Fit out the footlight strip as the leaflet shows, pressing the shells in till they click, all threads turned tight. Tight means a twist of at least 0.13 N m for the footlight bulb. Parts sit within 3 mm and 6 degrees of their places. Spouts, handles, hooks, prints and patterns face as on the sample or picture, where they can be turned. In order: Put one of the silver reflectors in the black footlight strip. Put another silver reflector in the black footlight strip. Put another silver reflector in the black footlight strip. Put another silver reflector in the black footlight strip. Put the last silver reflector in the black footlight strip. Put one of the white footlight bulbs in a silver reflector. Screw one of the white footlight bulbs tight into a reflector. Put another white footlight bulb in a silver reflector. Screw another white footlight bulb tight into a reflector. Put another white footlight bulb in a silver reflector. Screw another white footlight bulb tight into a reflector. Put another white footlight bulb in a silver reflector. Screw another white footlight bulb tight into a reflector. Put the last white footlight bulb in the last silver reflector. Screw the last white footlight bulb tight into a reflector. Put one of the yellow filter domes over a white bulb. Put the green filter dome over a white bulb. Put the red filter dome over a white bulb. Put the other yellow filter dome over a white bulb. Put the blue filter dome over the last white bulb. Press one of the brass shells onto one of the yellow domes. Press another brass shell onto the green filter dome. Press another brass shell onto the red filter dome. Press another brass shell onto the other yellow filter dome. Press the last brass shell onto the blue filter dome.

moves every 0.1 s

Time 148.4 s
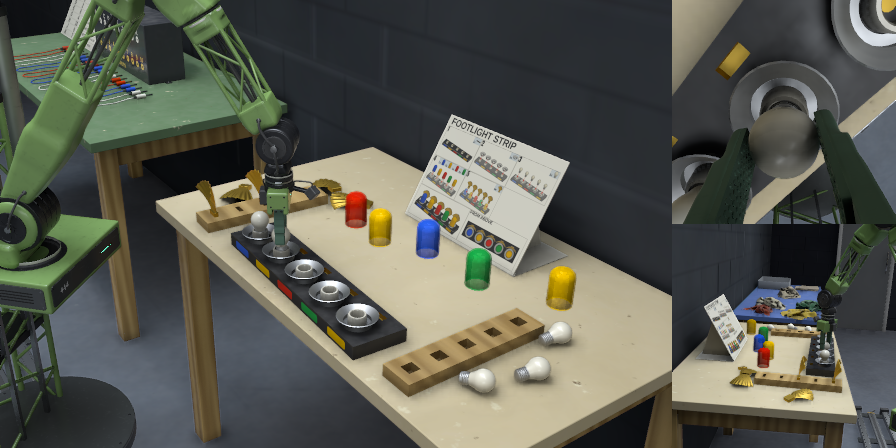C527 R468730670500600500490500401043e401572678

R499500500501539500500
R499500500501539500500
R499500501500539500500
R499500501500539501500
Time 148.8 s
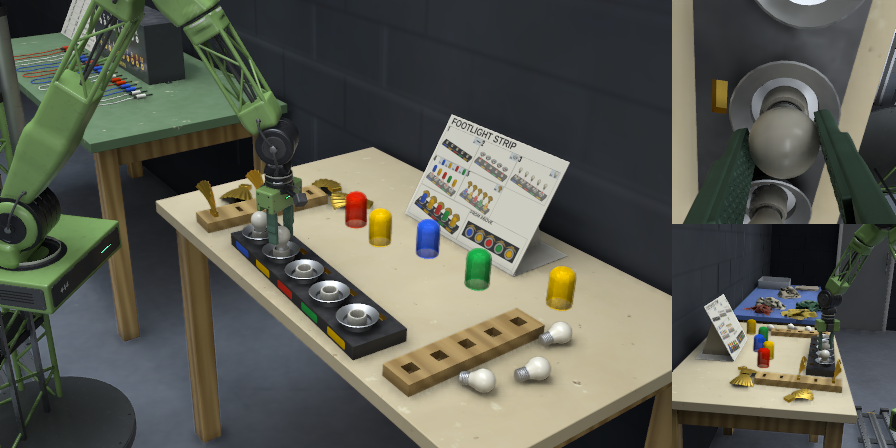C527 R468730670500600500436500423043e401572678

R499500501501539501500
R499500500500539500500
R499500500500539500500
R499500501500539500500
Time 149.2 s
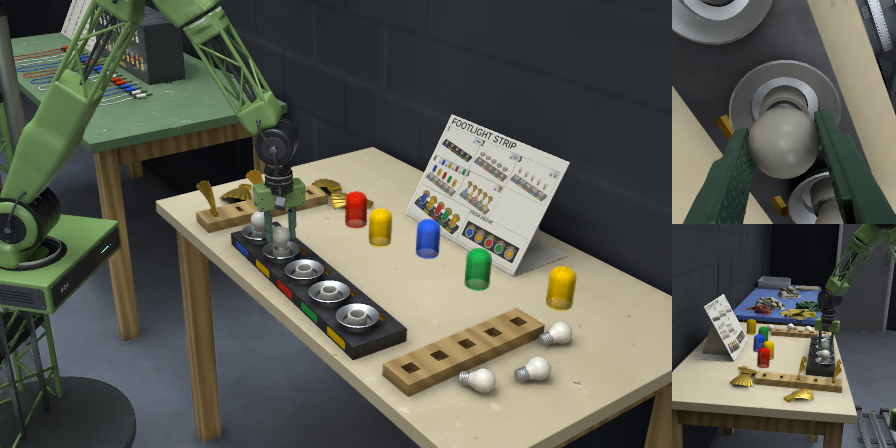C527 R468730670500600500406500466043e401572678

R500500501500539500500
R500500501500539500500
R500500501501539500500
R500500501501539500500
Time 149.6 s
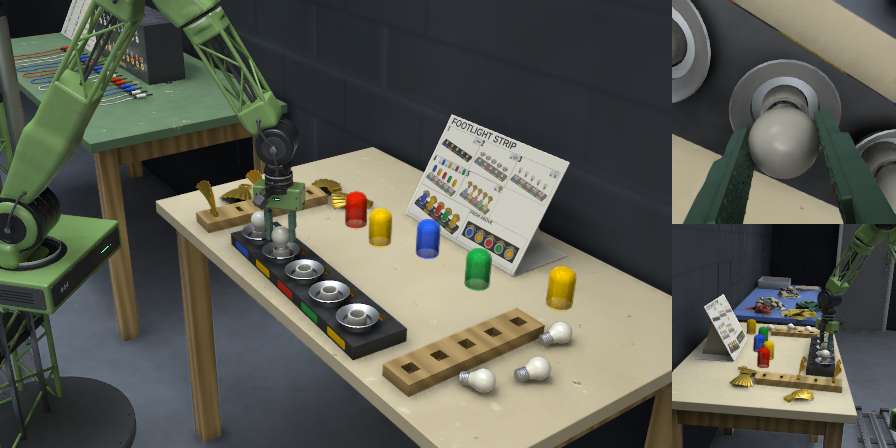C527 R468730670500600500405500532043e401572678

R500500500500539500500
R500500500500539500500
R500500501501539500500
R500500501500539500500
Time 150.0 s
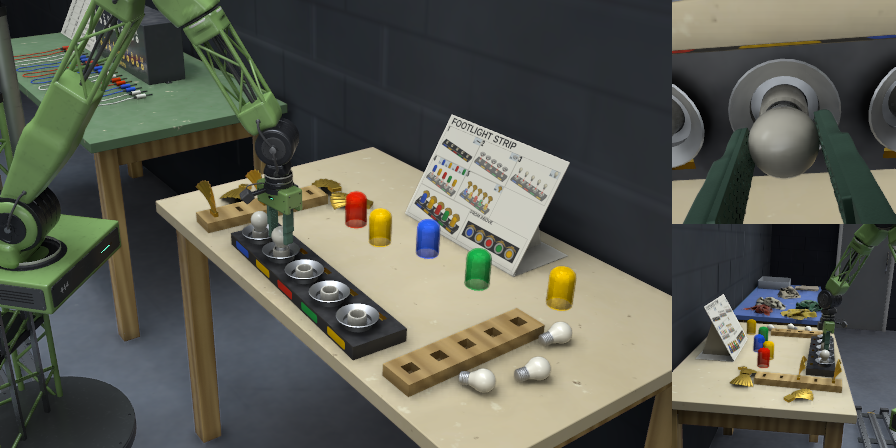C527 R468730670501600500439500580043e401572678

R500500501500538501500
R500500500501538501500
R500500500500536500500
R500500501500523500500
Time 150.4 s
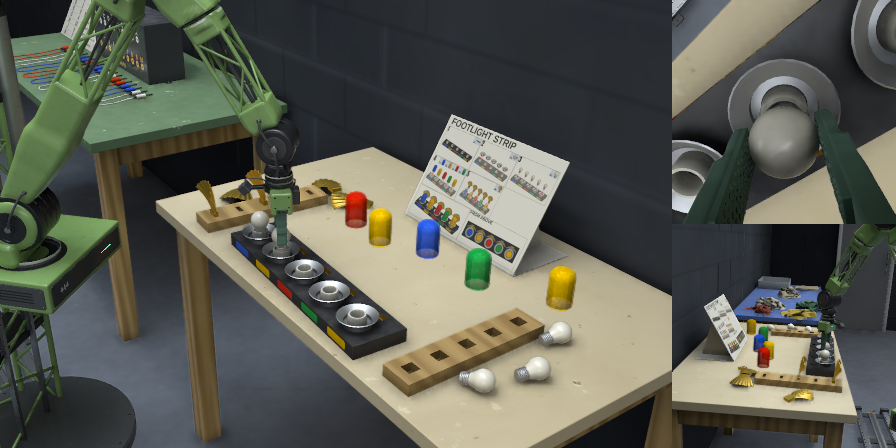C527 R468730670500600500489500599043e401572678

hold
hold
hold
R500500500501500500512
hold
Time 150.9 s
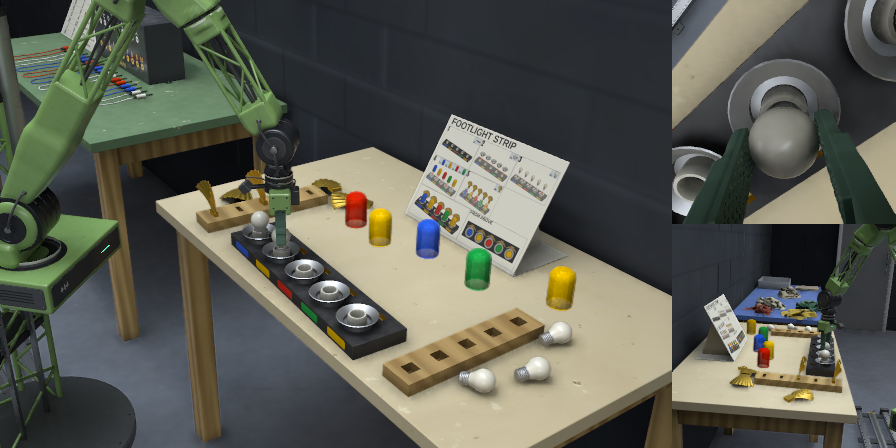C527 R468730670500600500492500600043e401572678

hold
hold
R500500500500490500500
R500500500500474500500
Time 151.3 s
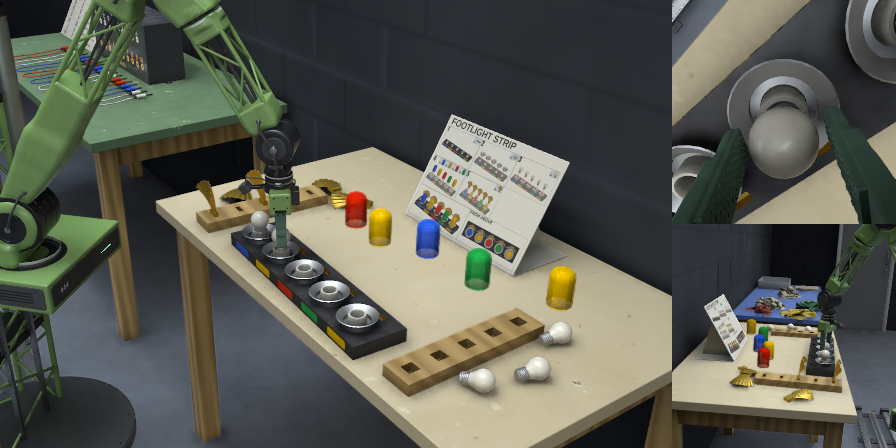C527 R468730670500600501486499599055e401572678

R500500500500463500500
R500500500500460500500
R500500500500460500500
R500500500500460500500
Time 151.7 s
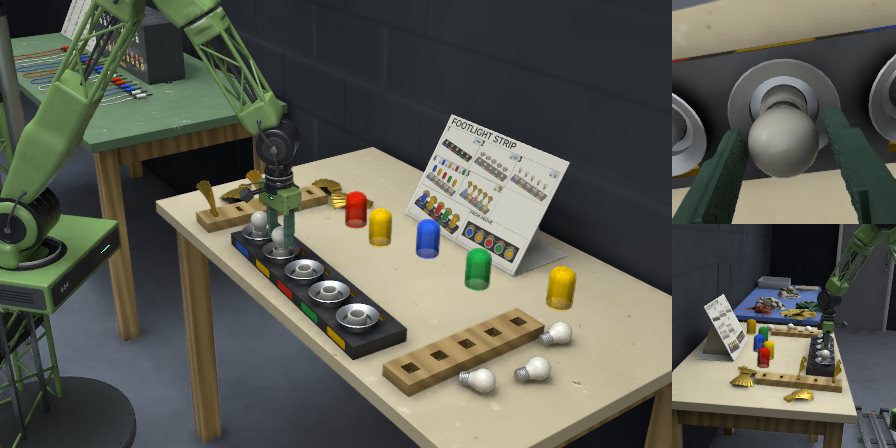C527 R468730670500600500434500575055e401572678

R500500500500460499500
R500500500500460499500
R500499500500460500500
R500500500500459500500
